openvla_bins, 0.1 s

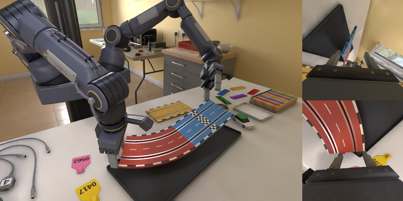R -98 155 530, -3 78 63, -12 62 -78, 62. L 229 -22 681, -21 78 -59, 22 -55 -81, 75. Camera 1202, -1 -90 -44

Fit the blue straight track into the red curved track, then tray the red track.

136 135 125 120 125 122 124 128 123 127 128 128 128 173
